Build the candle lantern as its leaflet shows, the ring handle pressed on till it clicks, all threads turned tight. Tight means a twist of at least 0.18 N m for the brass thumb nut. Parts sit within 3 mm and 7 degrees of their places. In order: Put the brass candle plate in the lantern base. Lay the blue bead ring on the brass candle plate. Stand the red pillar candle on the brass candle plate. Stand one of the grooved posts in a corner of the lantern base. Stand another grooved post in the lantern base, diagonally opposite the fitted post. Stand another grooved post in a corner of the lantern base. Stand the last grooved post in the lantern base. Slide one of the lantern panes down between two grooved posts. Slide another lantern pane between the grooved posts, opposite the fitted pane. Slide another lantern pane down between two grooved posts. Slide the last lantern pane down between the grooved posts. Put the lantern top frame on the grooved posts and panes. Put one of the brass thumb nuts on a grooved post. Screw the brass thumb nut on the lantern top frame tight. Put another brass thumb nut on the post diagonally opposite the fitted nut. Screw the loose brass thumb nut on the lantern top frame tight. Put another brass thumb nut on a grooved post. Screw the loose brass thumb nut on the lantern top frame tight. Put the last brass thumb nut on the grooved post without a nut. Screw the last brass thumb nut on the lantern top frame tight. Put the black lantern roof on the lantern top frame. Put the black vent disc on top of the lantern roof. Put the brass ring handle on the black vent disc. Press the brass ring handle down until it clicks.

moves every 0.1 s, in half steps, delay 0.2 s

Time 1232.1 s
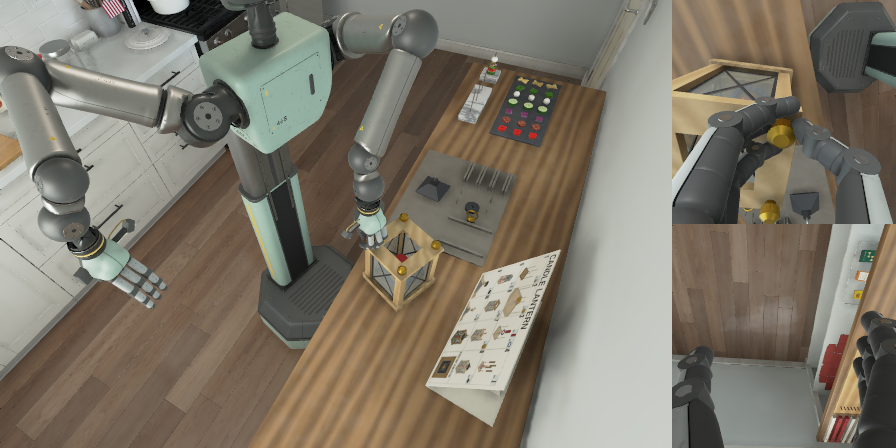C552 R371691363500600500594500465126t500425645i523574647m500574647r477574647e341601430 L507742422500600500436500577016t500516644i523504642m500482647r477494645e535614466

L502498498500484500500t500501500m500499500r500501500
L500498500500490502500i500499500r500500499
Li500498500m500498500r500499500
Lt500500499r500498500
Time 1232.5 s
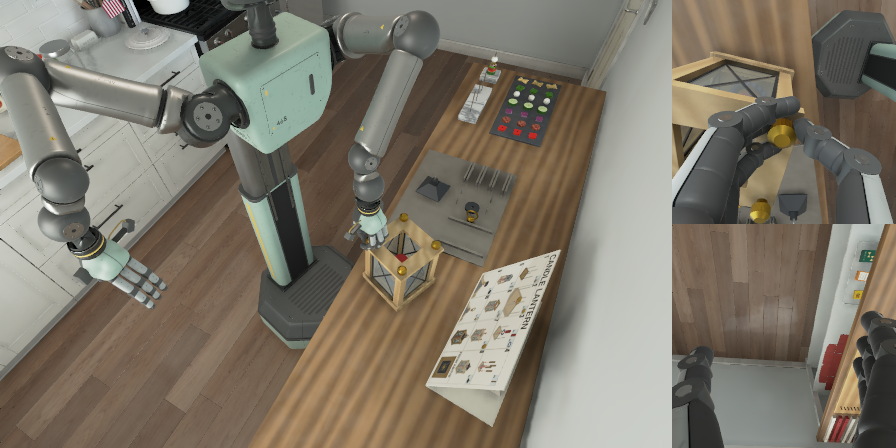C552 R371691363500600500594500465126t500425645i523574647m500574647r477574647e341601430 L507742421500600500428500569018t500517645i523504642m500482647r477493646e536615466

Lt500502499i500496500m500497500r500496500
Lt500506500i500489502m500494500r500489500
Lt500511500i500480504m500492500r500480501
Lt500510500i500479504m500494500r500479501
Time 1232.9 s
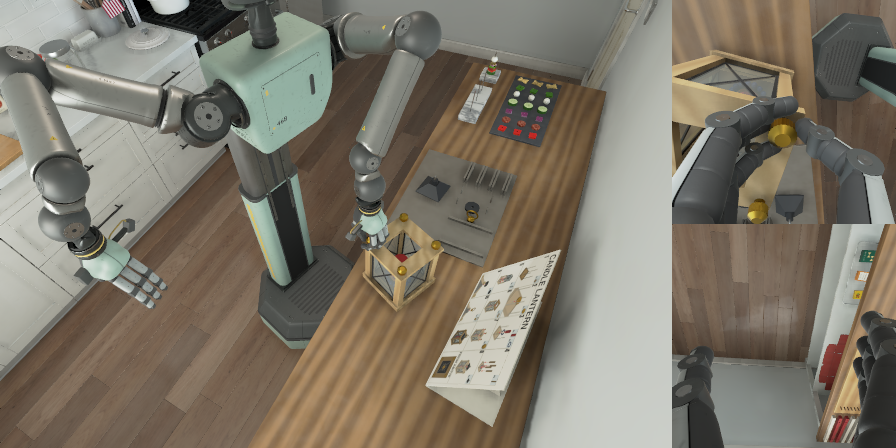C552 R371691363500600500594500465126t500425645i523574647m500574647r477574647e341601430 L508742421499600500427499568023t500520644i523501642m500479647r477492645e536615466

L500500504t500505501i500484503m500498500r500488501
Lt500500501i500490501r500498500
L501500506500496500500t500497500m500502500r500503500
L502498504500492500500m500503500
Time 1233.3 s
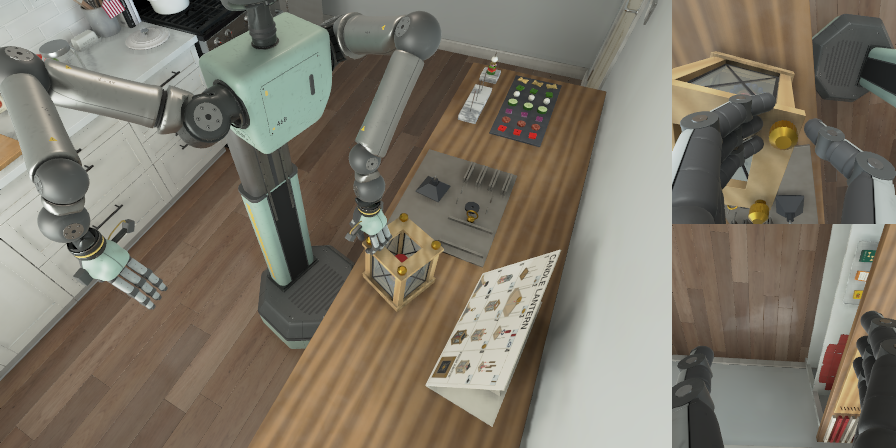C552 R371691363500600500594500465126t500425645i523574647m500574647r477574647e341601430 L507742421499600500427500568038t500529645i523480646m500473647r477472646e536615466

L500498502500472500500
L502498500500442500500
L502500500500422500500
L504498500498416500500m500501500
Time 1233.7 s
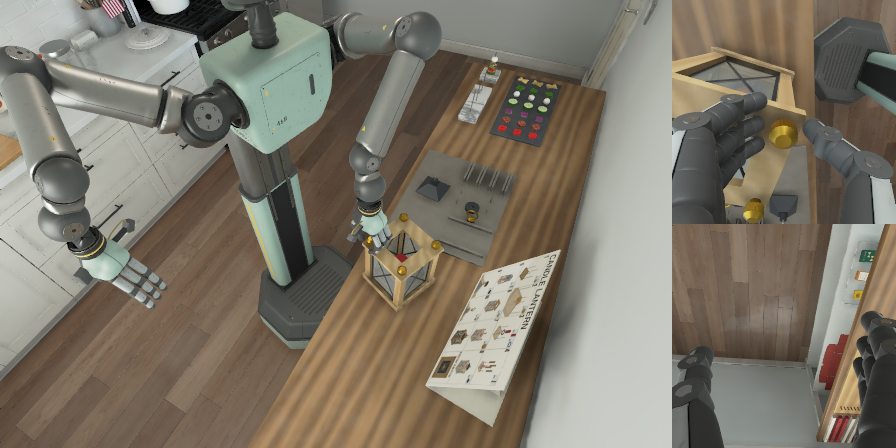C552 R371691363500600500594500465126t500425645i523574647m500574647r477574647e341601430 L507742421499600500417499556033t500526645i523476646m500476647r477475646e538617467

L506498501498416500500t500497500i500503500m500504500r500503500
L508498503500416500500t500495500i500504500m500506500r500504500
L508498503500416500500r500504500e516520504
L506498505500416500500t500495500i500504500m500506499r500504500e514518503
